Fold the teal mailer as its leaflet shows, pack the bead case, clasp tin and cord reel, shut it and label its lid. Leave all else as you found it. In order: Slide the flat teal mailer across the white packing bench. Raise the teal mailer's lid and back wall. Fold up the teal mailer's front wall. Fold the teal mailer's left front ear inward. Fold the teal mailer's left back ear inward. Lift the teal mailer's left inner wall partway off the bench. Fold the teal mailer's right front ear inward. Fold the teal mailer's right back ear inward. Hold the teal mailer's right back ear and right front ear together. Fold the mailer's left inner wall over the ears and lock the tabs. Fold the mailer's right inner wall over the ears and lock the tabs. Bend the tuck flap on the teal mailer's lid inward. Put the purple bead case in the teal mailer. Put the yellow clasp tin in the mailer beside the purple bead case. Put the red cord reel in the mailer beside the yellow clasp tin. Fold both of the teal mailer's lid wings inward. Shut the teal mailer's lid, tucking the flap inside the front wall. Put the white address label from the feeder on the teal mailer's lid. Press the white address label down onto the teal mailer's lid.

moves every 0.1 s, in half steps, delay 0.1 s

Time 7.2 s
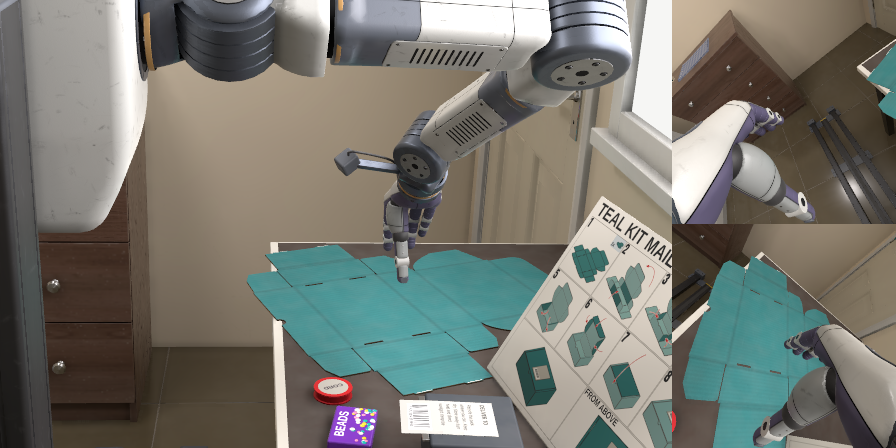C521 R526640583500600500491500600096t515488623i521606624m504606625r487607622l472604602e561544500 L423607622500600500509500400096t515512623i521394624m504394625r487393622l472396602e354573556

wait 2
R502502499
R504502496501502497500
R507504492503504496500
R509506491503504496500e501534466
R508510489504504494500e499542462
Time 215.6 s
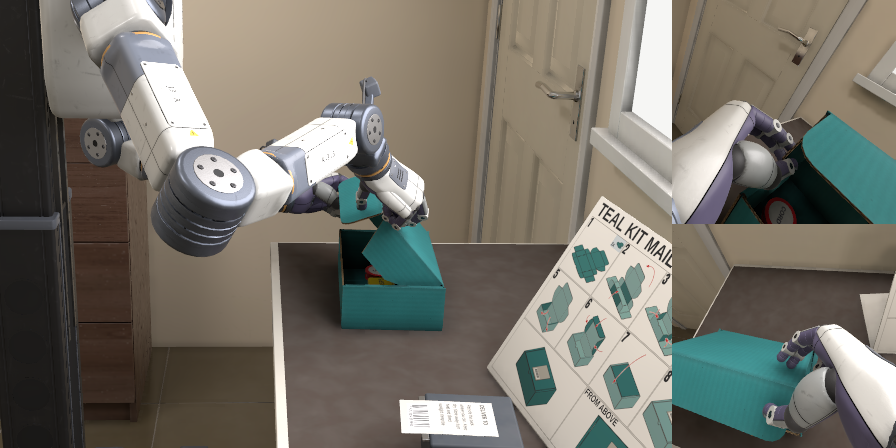C521 R522635621477575562597526504052t514513624i524581625m506580625r490540566l479539560e466599518 L517654672588533468460518410000t515461624i524445626m507448625r490457556l478458551e397637711

R493514499498500479500
R493514499500500473500t500505500i500498500m500497500l500500499 L501504497
R496514500500500469500t500507500i499497500m500496499r500500498l500500498
R498514501501500466500r500500497l500500497
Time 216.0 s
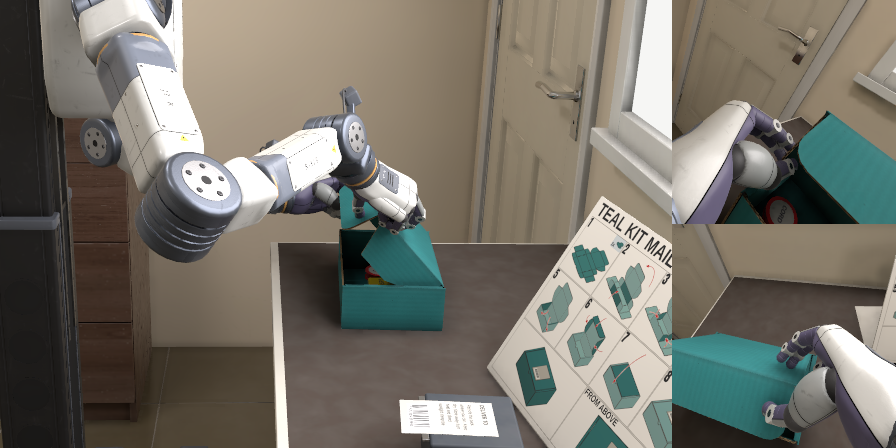C521 R521638620488578561599512504050t516515624i524580625m507580625r490540566l479539560e461600517 L517654672588534467460518410000t515461624i524445626m507448625r490457556l478458551e397637711

R498514501501500466500t499506500i500496500m499496500
R500512500501500466500m499496500r500501498l500500498e461522502
R503510501501500470500t498504500i500497500m500496500r500501498 Lt500485494i498509496m499504498
R503510501501502479500t498504500i500498500 Lt500495498i499503499m500501499
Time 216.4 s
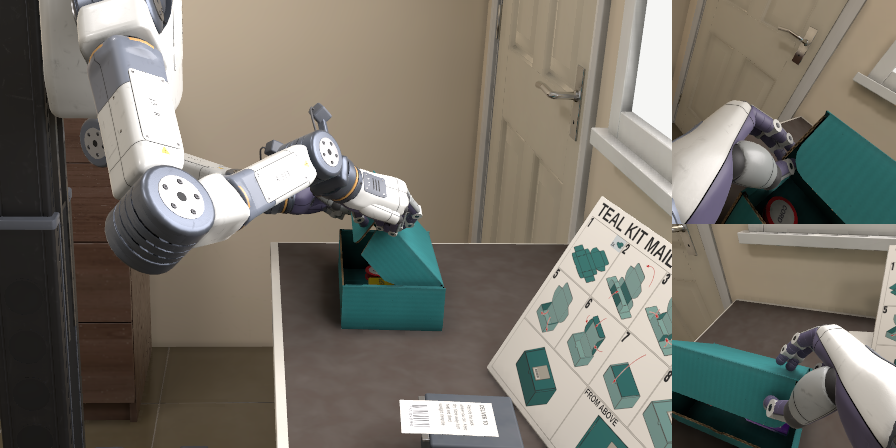C521 R521640620508578562599486505039t517521624i524575625m506575625r490541563l479539556e452605516 L517654672588534467460518410000t515461624i524445626m507448625r490457556l478458551e397637711

R503508501500502491500 Lt500501500i500499500m500499500
Rl500501499 Lt500503500i500497500m500497500
Rt499502499r499500499 Lt500505500i500495500m500495500
Rr499500498l500501499 Lt500508500i500492500m500490500r500500503l500502504
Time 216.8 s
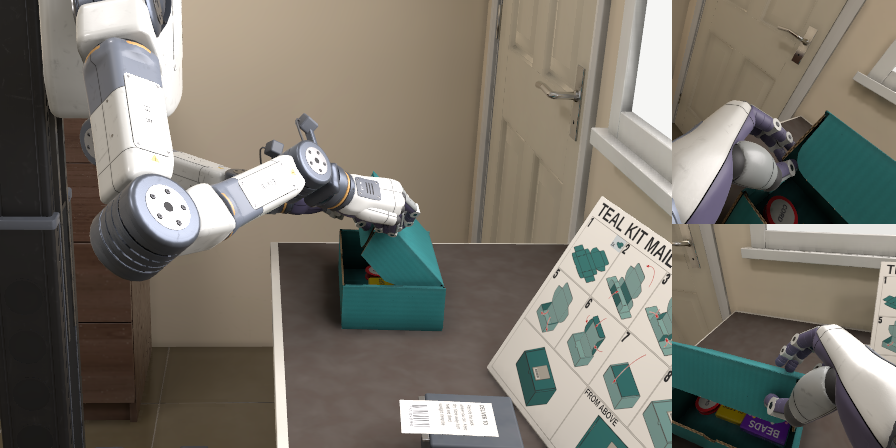C521 R521640621513577562598479504036t517523624i524573625m507574625r490541562l479540556e450607517 L517654672588534467460518410004t515463624i524442626m507446625r490457556l478458551e397637711

Rr500501498l500500498 Lt500505500r500501504l500501503
Rt499501500r500501498 Li500497500r500502507l501502506
L500500500t500501500r500501504l501501504
Rt499504500i500498500m499497500 L492500502i500501500r500499503l500500503
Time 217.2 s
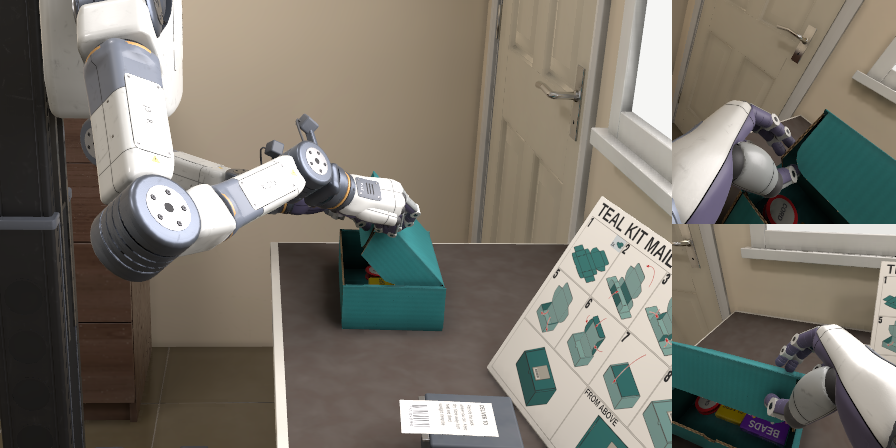C521 R521640621514577562598479504036t517523624i524573625m507574625r490542559l478540554e450607517 L517654671588534467459518410018t515469624i524435626m507437625r490459561l478460555e397637711

L482500500500498500500r500500502l500500502
L476498501r500500502
R502504499t499502500m500498500 L476498501t500502500i500499500m500498500
Rt499501500i500501500m500499500r500500501l501500501 L477496507r500501501l501500501
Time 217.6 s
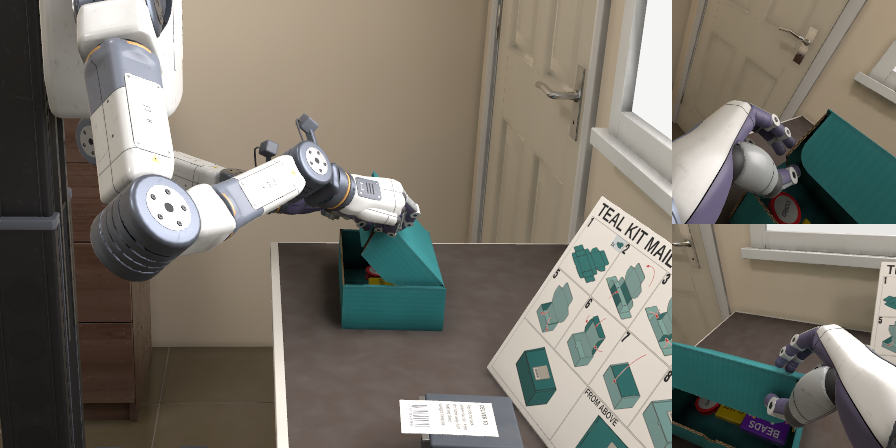C521 R521640621514577562598479504034t517523624i524571625m506573625r490542559l478540553e450607517 L513654671588534468460518410019t515470624i524436626m507436625r490459565l478461559e394636711

Rt498500500r500499502 L475496512t500503500i500497500m500497500r500501501
Rt498499500l501500502 L474492524
R500506500499500498500i500501500r500499502l500499502 L476492532501504502500
R494512501494502492500m500500499r500500502l500499502 L485490546504522507500
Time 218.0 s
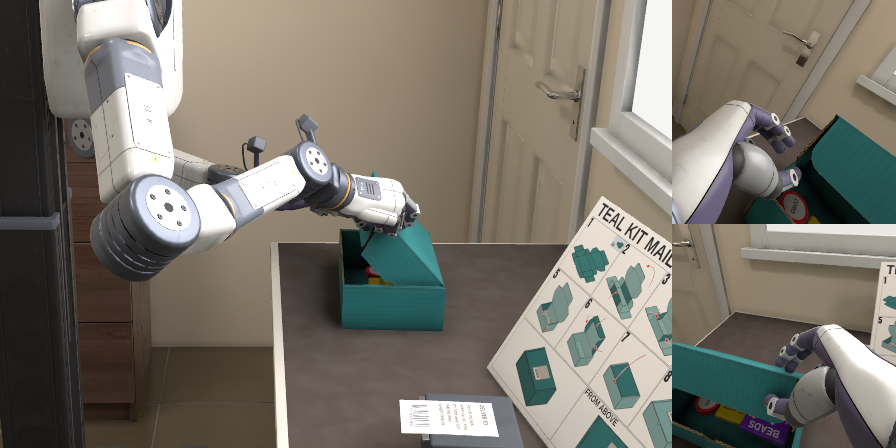C521 R522640621514577562598479504036t517522624i524572625m506573625r490541561l479540555e450607517 L508653674588534468460518410024t515473624i524433626m507433625r490460566l479461559e390634714

R486520503489504483500r500500502l500500502 L494490552506540513500
R481526503487504478500r500500502 L500486558508550516500e524428658
R480528501486504476500t499503500i500499500m500498500 L501484557509554518500e543408664
R481528503488506475500t499505499i500498500m500496500r500500499l501500499 L502484555511554517500e556390655
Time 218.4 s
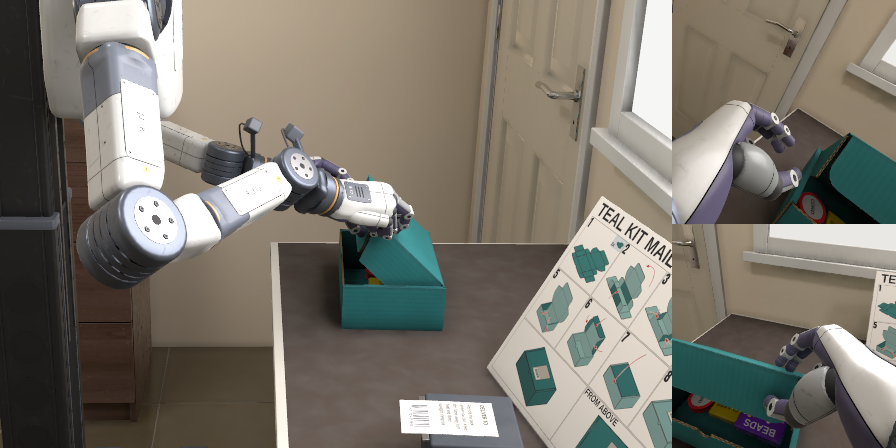C521 R519643621522579558595470504038t517521624i524573625m506574625r490541563l478540557e444611519 L506651683575542450439517423025t515473624i524433626m507433625r490460566l479461559e390624737

R483528502489506477500t499506499r500500497l501500498 L502486550511550517500
R489522501492504484500t499504500 L501492533506532513500
R497512499t499502500m499496499r500501497l500501498
Rt499501500i500501500m499497499r500501499 L500502500
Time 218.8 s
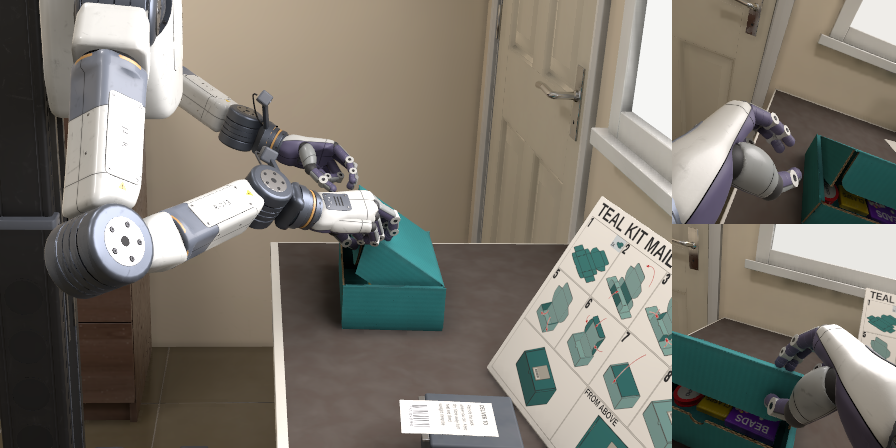C521 R516647621536578551590456504036t517523624i524571625m507575625r490541561l479540555e434617523 L505649692551553432416513448025t515473624i524433626m507433625r490460566l479461559e400603763

Rt499500500 L502500499
Rm500498500r500500502l500499501
Rt499500500i500501500r500499502l500499502
R499510498498504496500t499500500r500499502 L501498511502510504500
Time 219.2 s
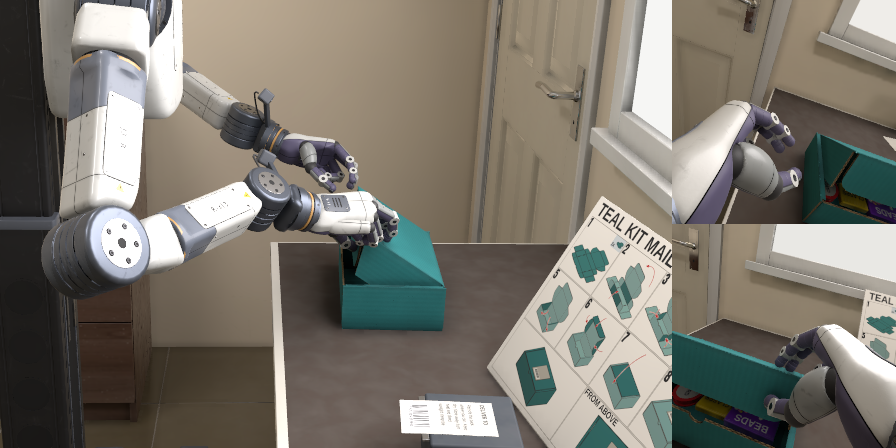C521 R516647621537578551589455504037t517522624i524573625m506575625r490541561l478540555e434618524 L505649692550553432416513448025t515473624i524433626m507433625r490460566l479461559e400603763

R493520499496506491500r500499502l501500502 L502494530507530510500
R489528501492508484500 L503488547511546513500
R488532504489508478500t499501500e440530541 L504486549512554512500
R489534501490508476500t499502500e436530547 L501486542515552504500
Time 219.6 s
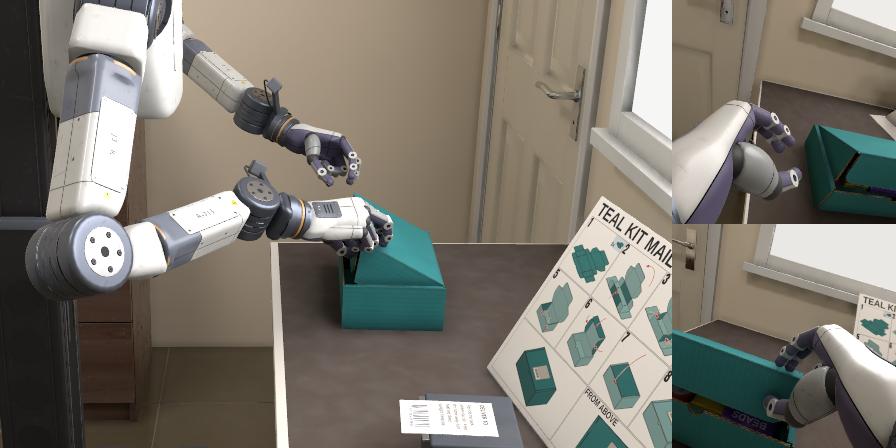C521 R515651621545576546586448503038t517520624i524573625m507575626r490540563l479540557e428621527 L504647698530559425405509469025t515474624i524433626m507433625r490460566l479461559e406591771

R489534501490508476500t500503499i500499500m500497499r500501499l500500499e434530552 L498486532519552493500
R491526500492508488500t500502500m500498500e456520537 L493490521521548483500
R494514501495504509500t500499500i500501500m500499500r500499500l500500501 L492490515520544477500e491510495
R497506499498502528500t500497500i500503500m500501500r500499501l500500501 L491490509519542471500e492516493
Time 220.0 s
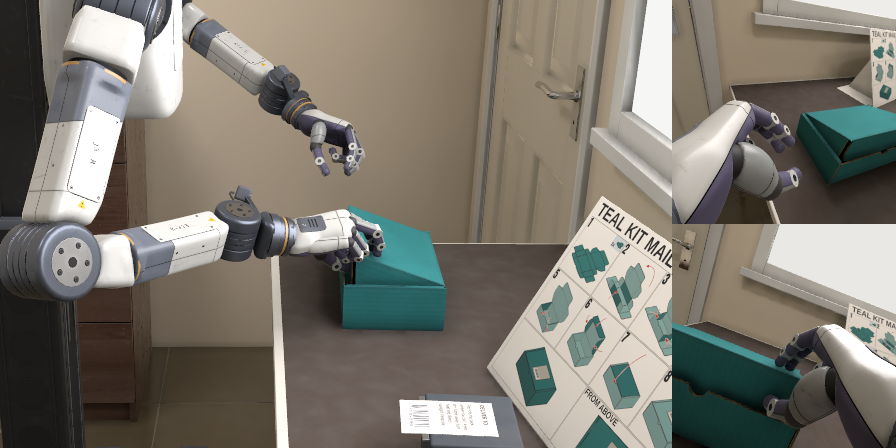C521 R513656621556573539579439502039t517521624i524573625m507576626r490541563l479540556e416626535 L502645705508568428402517505025t515474624i524433626m507433625r490460566l479461559e410582775

R497502499498500537500t500497500i500504500m500502500 L491490504519542466500e489520492
R495504498497500535500t500499500i500502500m499500500 L490492503520540463500e488526488
R491508500498500528500t500497500i500503500m499501500 L488492499520538463500e488528488
R489512501500500518500t499494500i500506500m499504499r500500501l500500501 L488492499520536463500
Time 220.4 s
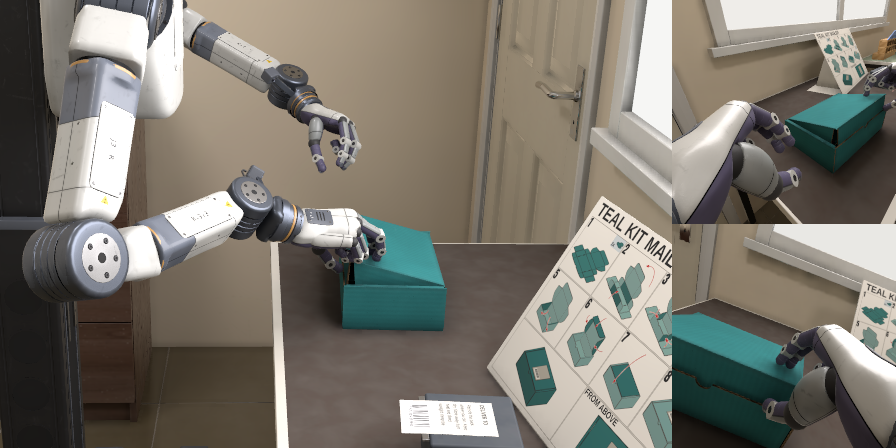C521 R511657621538584538591458503046t517517624i524576625m507581626r490540564l479540558e426623530 L500643706506577436414536536025t515474624i524433626m507433625r490460566l479461559e408585774

R489514501501500511500r500500502 L488492499519536462500
R490516498501500506500t499494500i500505500m499502499 L488492499519536462500
R491520500i500503500l500500501 L486494498517536463500
R493522499500500500500t499497500i500503500m499499499 L486494498517538463500
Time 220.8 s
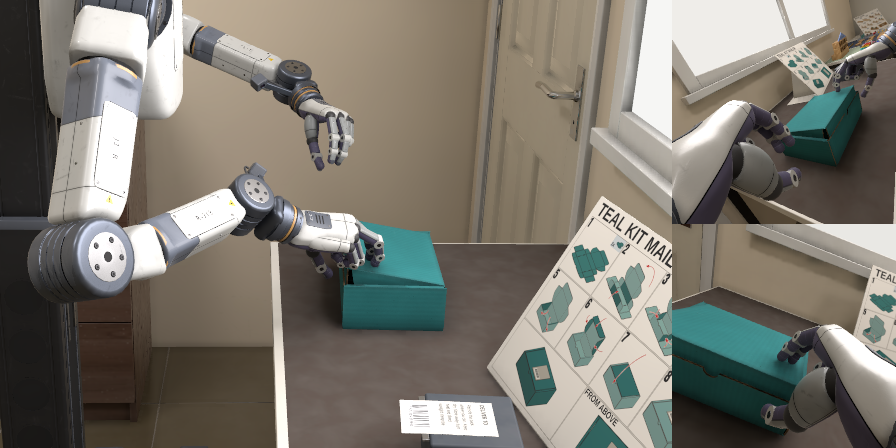C521 R509659621532587539593464503060t516511624i524583625m507589625r490540565l478540558e428623529 L498642706512583445439550562025t515474624i524433626m507433625r490460566l479461559e406590772

R493522499500500496500 L487494497517538463500
R495520498t500498500i500502500l501499501 L491494500514528471500
R496520500m499496500 L496496500507514483500
R496516502
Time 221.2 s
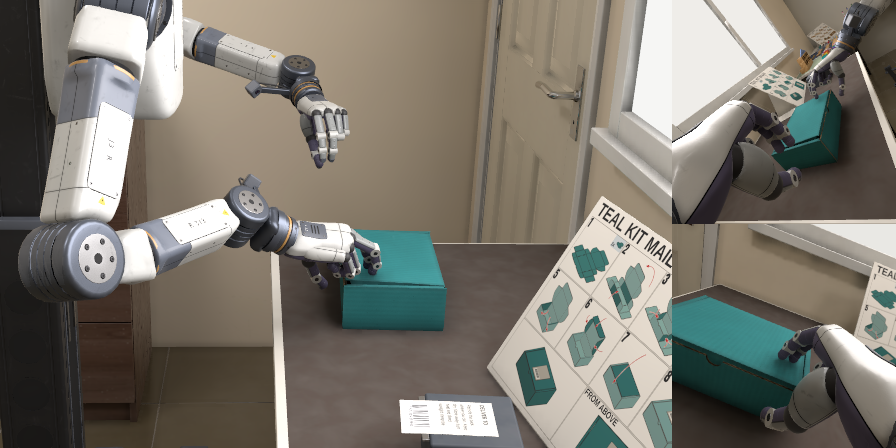C521 R508663620534586538593462503064t515508625i524585625m506590624r490540566l479539560e425623530 L496641706520585451467553578025t515474624i524433626m507433625r490460566l479461559e406592771

R496516500i500501500m499495501
R497516499500500500500m500494501
R499516498
R500516500m500493501
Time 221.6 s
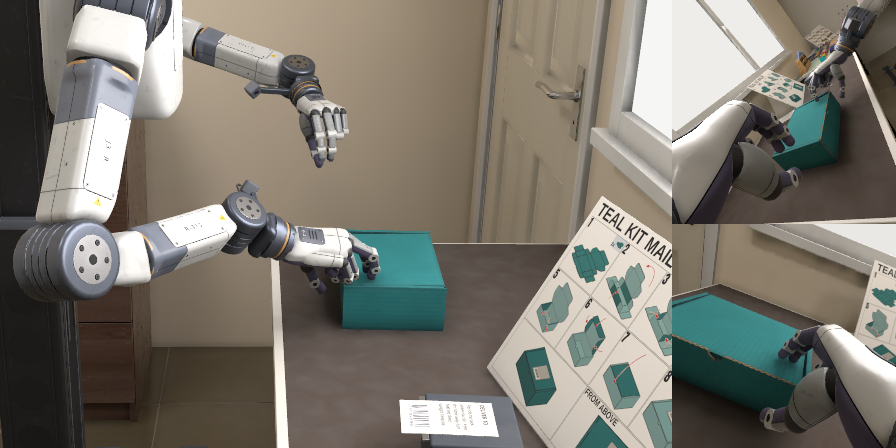C521 R507665620535585538592461503066t515508625i524586625m506591625r490540566l479539560e423624531 L496641706521585451468553578025t515474624i524433626m507433625r490460566l479461559e406592771

Rm499492501
Rm499491501
Rm499490501
hold
R498512501m498490501
R496502502m498489501
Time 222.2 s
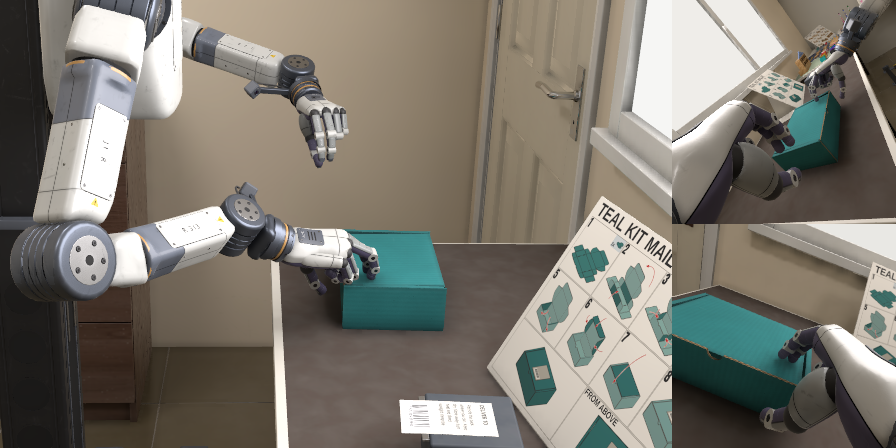C521 R507665620536585538591460503066t515508624i524586625m507590625r490540566l479539560e422624532 L496641706521585451468553578025t515474624i524433626m507433625r490460566l479461559e406592770

R494488501500500504500m499492500
R492476493499502498500t500504500i500498500m500496499l500500499
R491466482495504489500t500510500i500494500m500499499r500500498l500500498
R490462471490506480500t500501500i500499500r500500501l500501500e466484490
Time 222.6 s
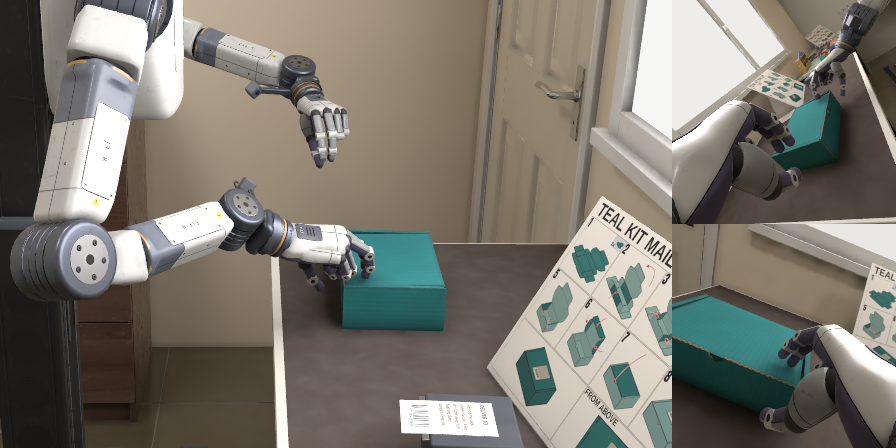C521 R506663620536585538592460503061t515508625i524586625m506584625r490540566l479539560e421624531 L496641706520585451468553578025t515474624i524433626m507433625r490460566l479461559e406592771

R489464463489508472500t500499500i500499500m500499500l500500501e454482493
R489466459487510469500i500501500l500500501e445482496
R489468459487510469500t500500499e445484498
R490466458487510469500t500505500i500497500m500498500r500501499l500500499e452482497
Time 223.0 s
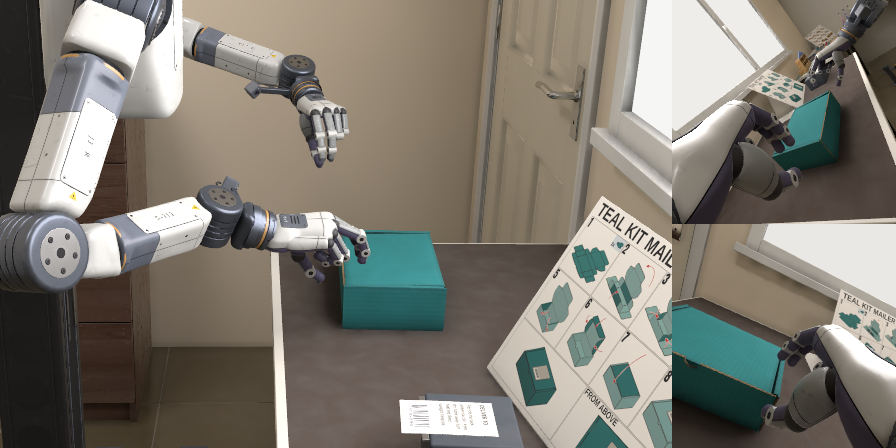C521 R505655612552580529583445502058t515511625i524583625m506584625r491540566l479539560e413620529 L496641706520585451468553578025t515474624i524433626m507433625r490460566l479461559e406592770

R491470455487508469500t500502500m500496500r499500500l500500499e461478493
R497482435490508476500t500505500i500497500m500497500r500500499e477464471
R504496409494508483500t500501500i500497500m500496500r499500500l500500501e493448450
R510502393496508488500t500504500m500498500l501500500
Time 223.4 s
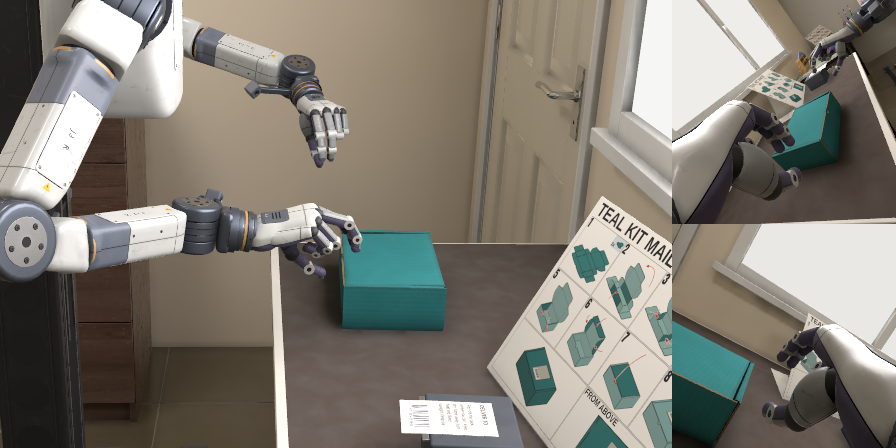C521 R504649602569570519571429502052t515514624i524581625m506581625r490540566l479539559e405615526 L496641706520585451468553578025t515474624i524433626m507433625r490460566l479461559e406592770

R510504393496506488500t500501500i500497500m500496500
R510504393496506488500t500504500m500498500
R510502393496508488500t500502500i500497500m500496500r501500500
R510502395497508490500t500504500m500498500
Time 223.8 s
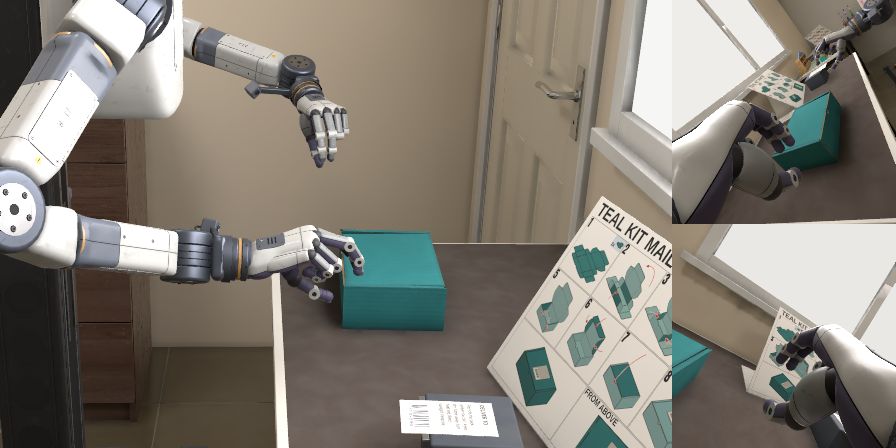C521 R506649579576564514564423501045t515517624i524577625m506577625r489540566l479539559e406602514 L496641706520585451468553578025t515474624i524433626m507433625r490460566l479461559e406592770

R510504393496508491500i500496500m500496500
R510504393495508489500t500504500m500498500
R509504395496508488500i500496500m500496500l500500501e525456474
R510502393496508488500t500504500m500498500l499500500e522460478
